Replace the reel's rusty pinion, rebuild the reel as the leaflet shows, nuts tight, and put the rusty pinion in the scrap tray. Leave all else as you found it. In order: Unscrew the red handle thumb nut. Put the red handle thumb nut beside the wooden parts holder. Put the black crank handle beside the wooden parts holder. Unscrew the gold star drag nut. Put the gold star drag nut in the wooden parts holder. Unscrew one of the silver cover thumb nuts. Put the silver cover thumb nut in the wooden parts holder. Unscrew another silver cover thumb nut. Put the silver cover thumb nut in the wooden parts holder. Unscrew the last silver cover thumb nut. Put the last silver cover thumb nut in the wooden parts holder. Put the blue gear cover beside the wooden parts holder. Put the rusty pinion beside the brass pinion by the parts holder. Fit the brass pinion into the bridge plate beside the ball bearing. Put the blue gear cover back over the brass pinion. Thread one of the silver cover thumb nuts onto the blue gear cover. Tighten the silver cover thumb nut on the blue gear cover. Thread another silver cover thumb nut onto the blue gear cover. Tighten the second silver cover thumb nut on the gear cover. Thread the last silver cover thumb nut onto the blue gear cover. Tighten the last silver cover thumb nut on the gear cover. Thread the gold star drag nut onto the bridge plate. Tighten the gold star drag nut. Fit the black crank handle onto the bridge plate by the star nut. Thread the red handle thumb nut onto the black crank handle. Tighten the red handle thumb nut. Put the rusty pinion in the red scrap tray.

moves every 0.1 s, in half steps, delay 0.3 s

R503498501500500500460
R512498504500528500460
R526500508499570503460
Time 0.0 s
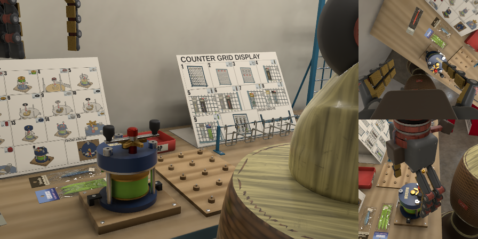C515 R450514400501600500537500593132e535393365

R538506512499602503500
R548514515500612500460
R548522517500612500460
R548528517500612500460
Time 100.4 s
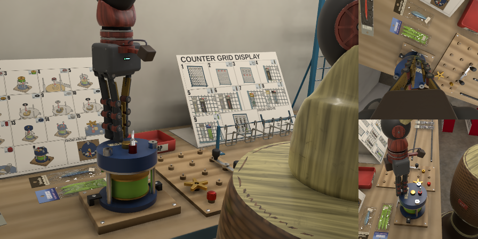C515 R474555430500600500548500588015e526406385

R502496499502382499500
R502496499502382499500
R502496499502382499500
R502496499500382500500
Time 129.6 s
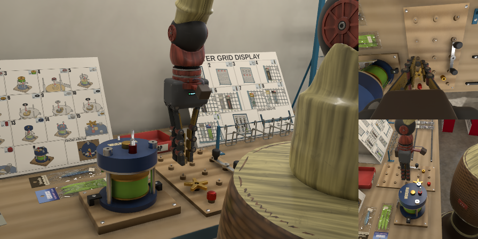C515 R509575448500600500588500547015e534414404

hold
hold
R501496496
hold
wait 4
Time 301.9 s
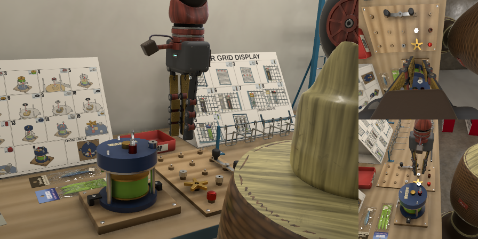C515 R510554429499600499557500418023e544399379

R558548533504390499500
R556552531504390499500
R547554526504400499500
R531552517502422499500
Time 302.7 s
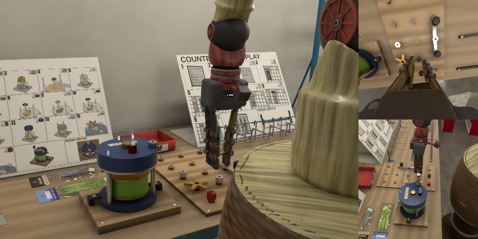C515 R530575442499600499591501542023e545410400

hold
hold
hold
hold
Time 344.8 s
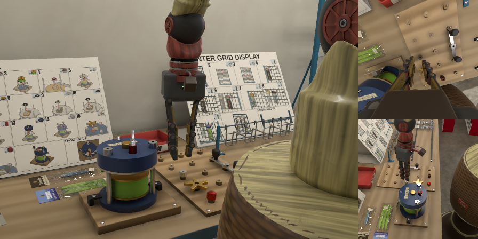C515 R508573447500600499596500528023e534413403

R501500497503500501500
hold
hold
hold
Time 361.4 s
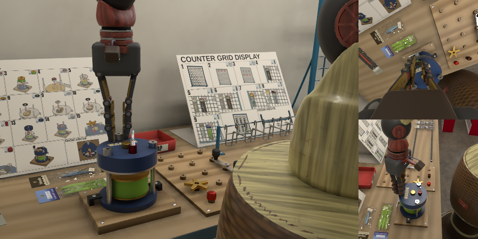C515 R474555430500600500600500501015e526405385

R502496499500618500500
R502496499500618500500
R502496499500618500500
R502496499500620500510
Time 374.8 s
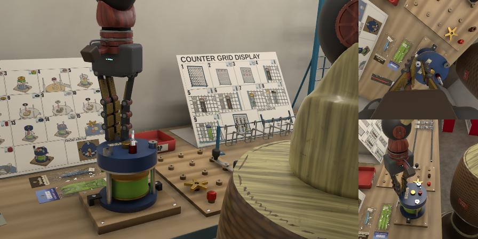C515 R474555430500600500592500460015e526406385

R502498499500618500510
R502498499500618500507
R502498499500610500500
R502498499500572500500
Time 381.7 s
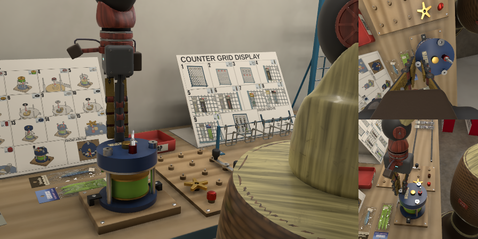C515 R474556430500600500524500403015e525406385

hold
R502496499500538500500
R502496499500570500500
R504496499501558502500
R504496499
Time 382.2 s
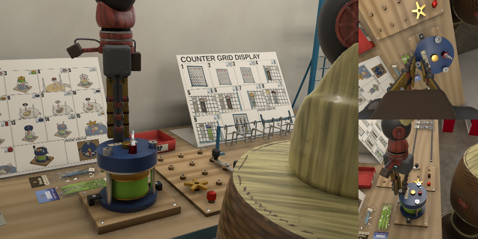C515 R474556430500600500519500402015e525406385

R504496499500504500500
hold
hold
R502496499500538500500
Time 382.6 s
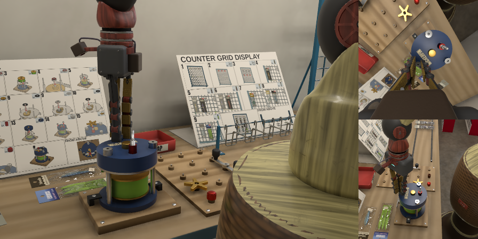C515 R474556429500600500485500401015e526406385

R502496499500568500500
R502496499500558500500
hold
hold
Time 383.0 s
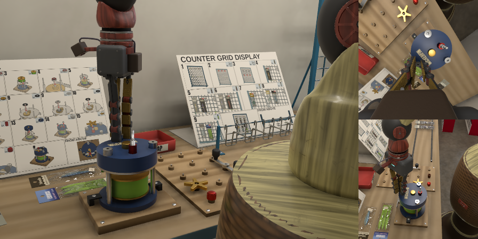C515 R474556429500600500477500403015e526406385

hold
hold
R504496499500502500510
R504496499500502500508
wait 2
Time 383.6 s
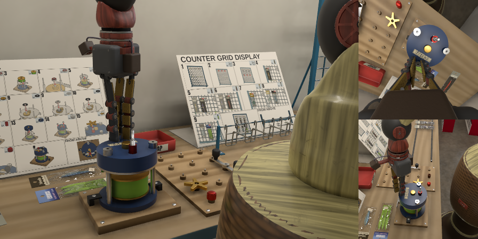C515 R474556430500600500453500412015e526406385

hold
hold
hold
hold
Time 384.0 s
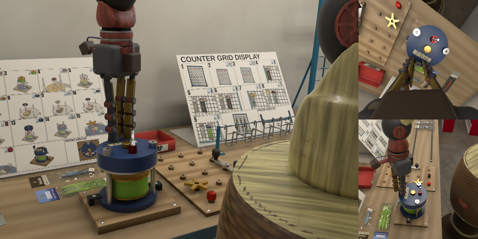C515 R474556429500600500453500412023e526406385

hold
R501480497
R504462499500492500540
R515450501500462500540
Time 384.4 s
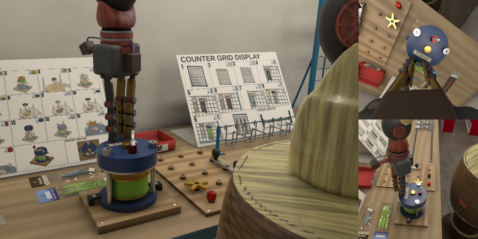C515 R474556430500600500453500412023e526406385

R532456501500428500540
R559466505500404500540
R586480508500396500540
R604494512499394498540
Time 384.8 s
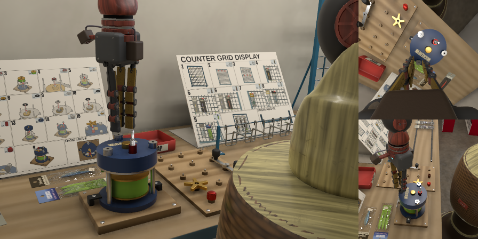C515 R476549430500600500468500405023e529403383

R606510513501392497535
R599532512501392497500
R590554509501392497500
R575576508501392497500
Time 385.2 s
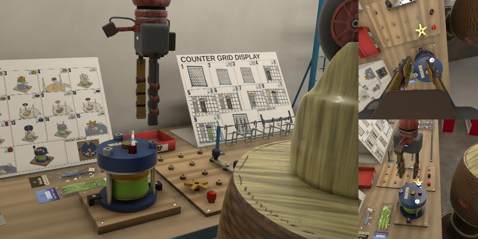C515 R493546432499600500539500408046e539399379

R561590506501392497500
R548596504501394497500
R537592504502394499500
R525576500502398499500
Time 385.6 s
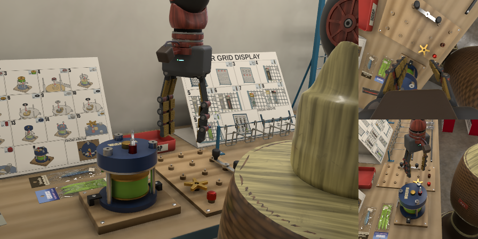C515 R510558434499600499592500461068e542401383

R516558498504410499500
R506536498504444499500
R503520497502478499500
hold
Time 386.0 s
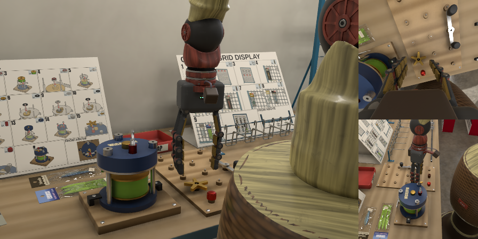C515 R516575435500600499595500532068e538410396

R501500497501500502500
hold
hold
hold
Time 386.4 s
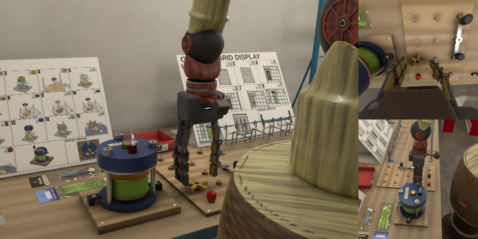C515 R517580435500600500588500548068e536413400

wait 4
R501510497
R501520497
R501522497
R500514500
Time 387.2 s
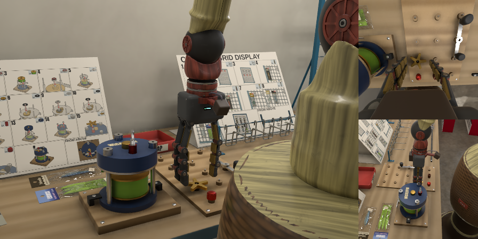C515 R517580435500600500588500548068e536414400

R501508497
hold
hold
R501496497500500500476
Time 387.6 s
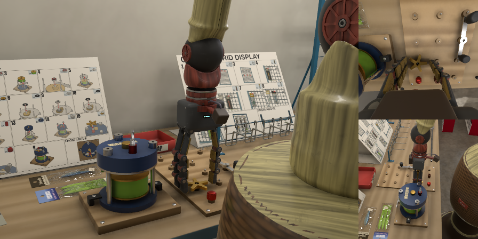C515 R517584435500600500588500548068e535416403

hold
hold
hold
hold
hold
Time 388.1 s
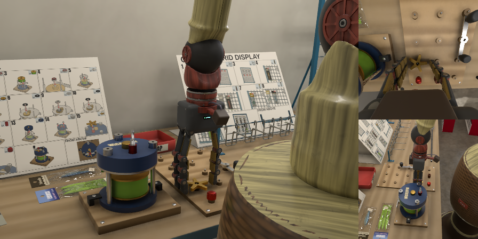C515 R517585434500600500588500548068e534417403

hold
hold
hold
R501498497500500500490
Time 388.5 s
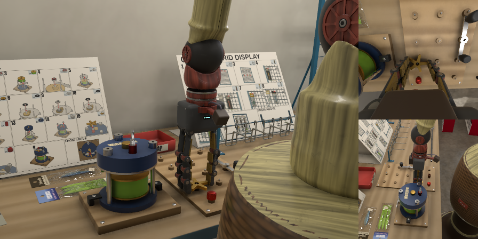C515 R517585434500600500588500548053e534417403

hold
hold
hold
hold
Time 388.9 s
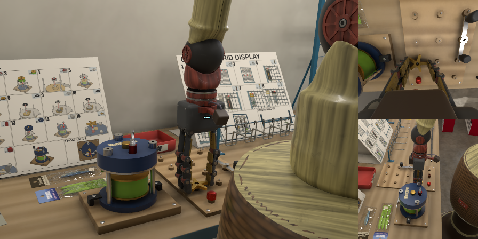C515 R517585434500600500588500548052e534417403

hold
R501480497
R501462497500494500500
R496440495502470499500
R491430493502442499500
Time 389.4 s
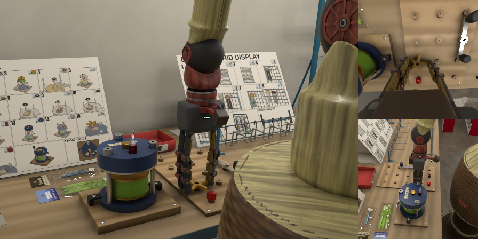C515 R517585434500600500588500548052e534417403

R485426486500416500500
R479428484497402499500
R477430483499394498500
R475430483500392500500
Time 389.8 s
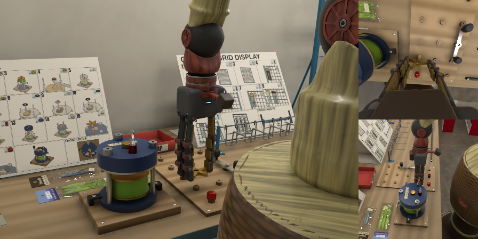C515 R516575434500600501577500564052e538410395

R474430480500392500500
R471432478498392501500
R469434477498392501500
R465440474498392501500
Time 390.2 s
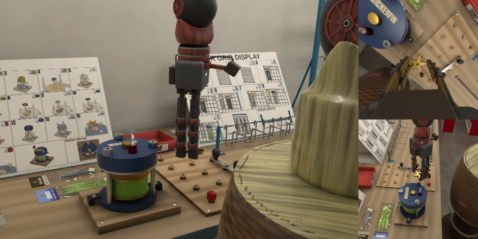C515 R512561431500600501515499599052e542402384

R458446470500394500500
R452454466500394500500
R446464462500392500500
R444472460498392501500
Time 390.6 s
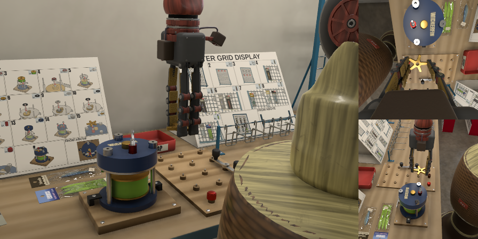C515 R505548426500600500442500582052e546397374

R443482459498392501500
R443492459498392501500
R451504464499392503500
R463512473499400503500
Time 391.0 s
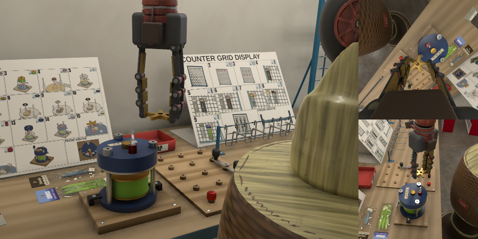C515 R494540419501600501402501519052e547395368

R482516485499434503500
R494514496498472501500
R503508501
hold
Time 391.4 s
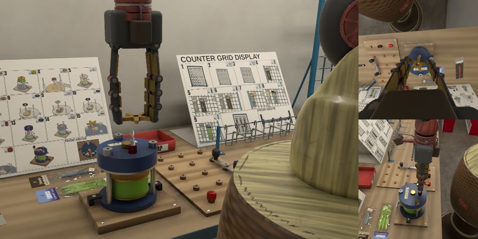C515 R484541412501600501415501447052e543396368

hold
hold
hold
hold
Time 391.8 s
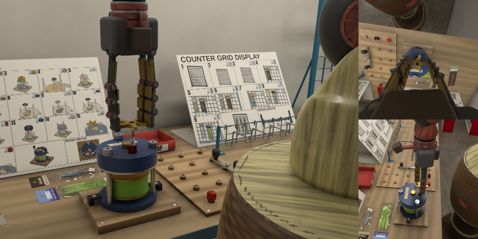C515 R483543411500600499422500437052e541397369

hold
R503496501
hold
hold
R503498501
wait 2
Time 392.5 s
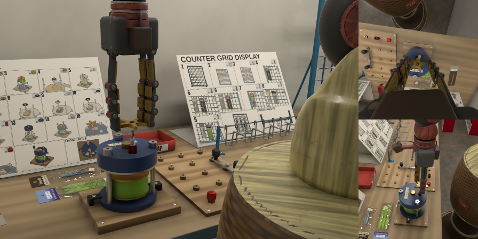C515 R483543411500600500422500437052e541397369

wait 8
R502510499
R503522501
R503530501
R501526502
R502522499
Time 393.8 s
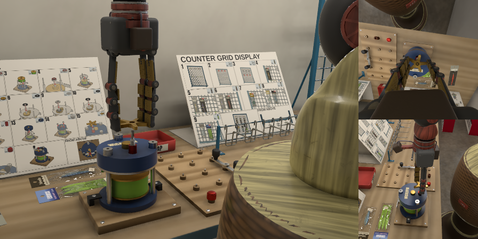C515 R483543411500600500422500437052e540397370

R504514499
hold
hold
R504500499500500500500
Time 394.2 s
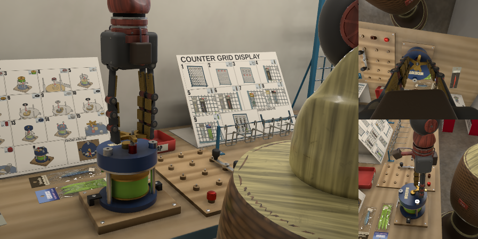C515 R483549412501600499422500437052e536399373

R504494499
hold
hold
hold
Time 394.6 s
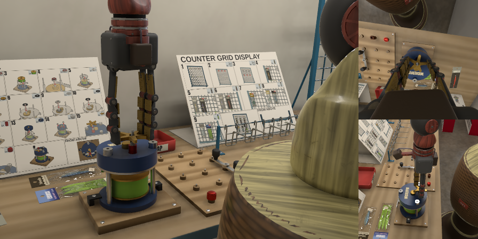C515 R483549412500600500422500437052e536399373

R502496499
hold
hold
hold
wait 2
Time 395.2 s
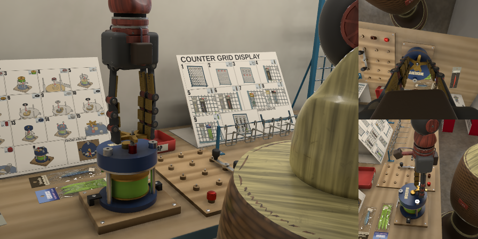C515 R483549412500600500422500437052e537399372

R502502499
R502508499
R502508499
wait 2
R501498502501546502500
R501498502501592502500
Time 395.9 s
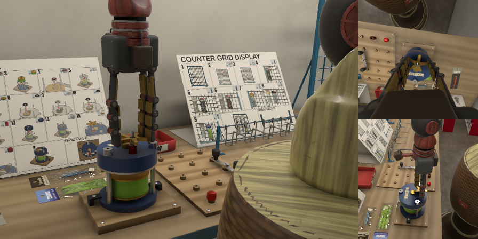C515 R483550411501600500422500437052e536399373

R501498502500616500500
R501498504501618502500
R503498503501618502500
R503498503500618500500
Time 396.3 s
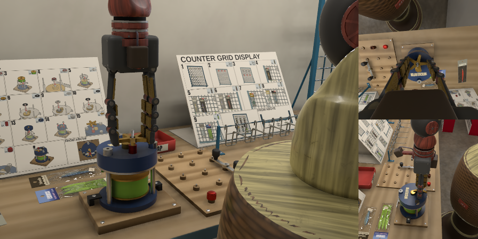C515 R483550412500600500407500464052e536399373

R503498503501618502500
R505498502501618502500
R505498502500616500500
R504498501500616500500
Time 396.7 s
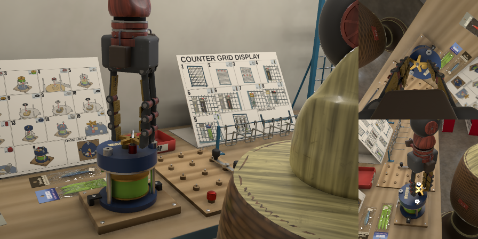C515 R483550412501600500410501544052e536399373

R504498501501618502500
R504498501501618502500
R506498500501618502500
R506498498501618502500
